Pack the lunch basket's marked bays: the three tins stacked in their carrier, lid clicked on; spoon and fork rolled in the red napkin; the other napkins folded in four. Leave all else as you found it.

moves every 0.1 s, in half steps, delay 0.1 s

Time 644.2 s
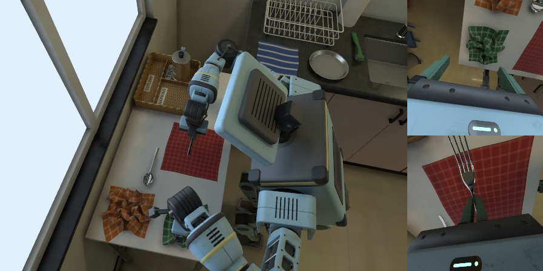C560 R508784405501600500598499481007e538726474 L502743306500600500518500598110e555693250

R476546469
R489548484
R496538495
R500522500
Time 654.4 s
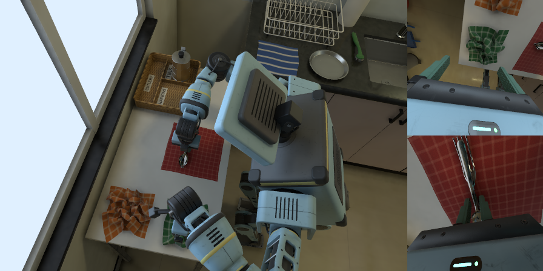C560 R503793399501600509598500481020e533729465 L502743306500600500518500598110e555692250

R500492500500500500505
R500480500
R500472500500500500505
R500470500
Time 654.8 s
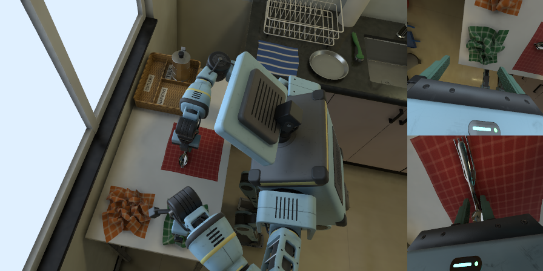C560 R503791399501600509598500481029e533728465 L502743306500600500518500598110e555692250

R500476500
hold
hold
hold
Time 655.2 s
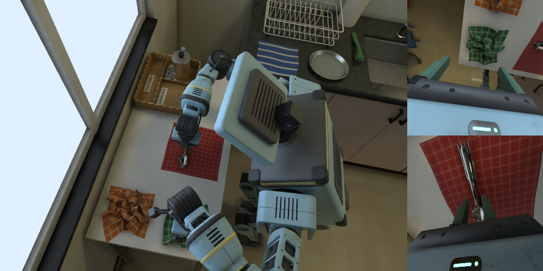C560 R503787399501600509598500481030e533726465 L502743306500600500518500598110e555692250

R500484500
R499470504e504480501
R491470526498500501500e512480519
R483482547496500499503
